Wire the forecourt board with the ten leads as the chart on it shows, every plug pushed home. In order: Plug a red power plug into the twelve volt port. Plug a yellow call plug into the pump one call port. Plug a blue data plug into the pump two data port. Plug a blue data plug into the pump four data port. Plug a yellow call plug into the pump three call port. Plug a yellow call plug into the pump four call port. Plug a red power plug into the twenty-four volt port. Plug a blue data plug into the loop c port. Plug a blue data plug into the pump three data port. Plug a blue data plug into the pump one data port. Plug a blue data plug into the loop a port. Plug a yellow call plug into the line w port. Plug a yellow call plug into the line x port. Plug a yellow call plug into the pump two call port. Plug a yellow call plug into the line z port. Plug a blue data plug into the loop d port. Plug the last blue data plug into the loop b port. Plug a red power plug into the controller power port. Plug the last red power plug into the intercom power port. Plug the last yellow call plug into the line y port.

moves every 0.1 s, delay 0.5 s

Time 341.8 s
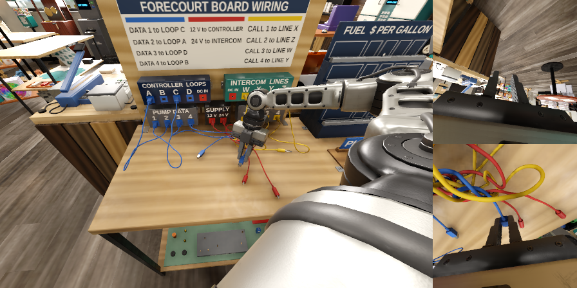C544 R523610344484596475585500447015e590537321 L370562256459576550423500436027e390535158 E460543

R469490485497510503500e488499509
R470492486497510503500
R470493488498510503500
R471494488498510502500
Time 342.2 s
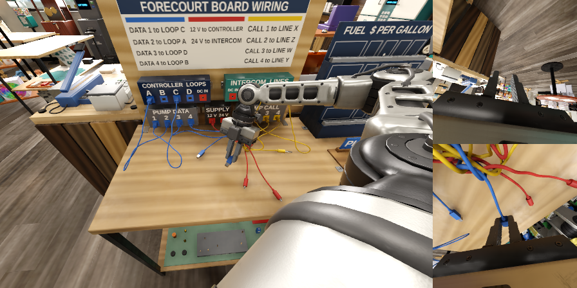C544 R510602337478594472579500438015e588537324 L370562256459576550423500436027e390535158 E460543

R473494489498509502500
R477495491499507502500
R483496493499505502500
R489498495499503501500
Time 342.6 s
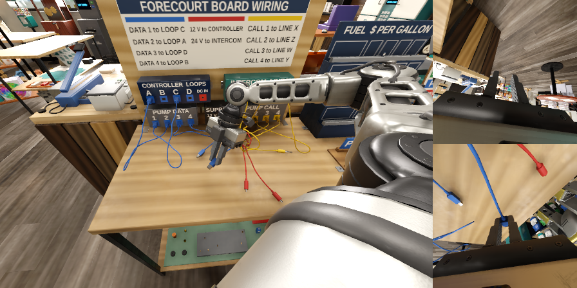C544 R497598331470591473568500427015e583536327 L370562256459577550423500436027e390535158 E460543

R495499497500502501500
hold
hold
R499500500
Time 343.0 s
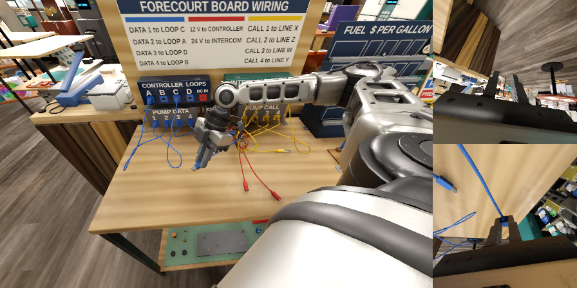C544 R487596327466590474559500420015e577537331 L370562256459576550423500436027e390535158 E460543

hold
hold
hold
hold
